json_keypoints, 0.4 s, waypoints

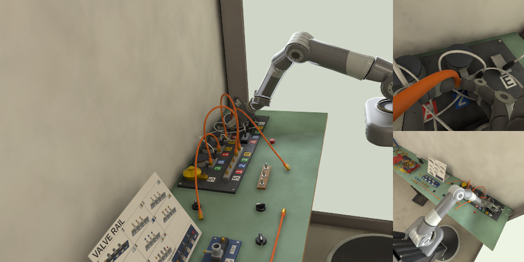R 804 -298 54, 67 -30 -68, -39 -92 2, 8, tips 0 -19 160, 30 127 155, 0 13 163, -30 32 177. Base. Camera 273 1548 1019, 33 -82 -46, -94 -32 -12
{"arm": {"points": [724.4, -262.1, 136.2, 809.9, -285.0, 53.9, 798.8, -311.0, 54.4], "thumb": [0.0, -19.0, 159.9], "index": [30.3, 126.6, 155.2], "middle": [0.0, 12.7, 162.9], "ring": [-30.3, 31.6, 176.6]}, "base": [0.0, 0.0, 0.000]}

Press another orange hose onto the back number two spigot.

{"arm": {"points": [724.9, -261.9, 137.5, 808.8, -288.5, 55.3, 800.9, -306.9, 55.6], "thumb": [0.0, 9.4, 137.9], "index": [30.3, 126.5, 154.9], "middle": [0.0, -28.8, 124.9], "ring": [-30.3, 16.8, 180.5]}}
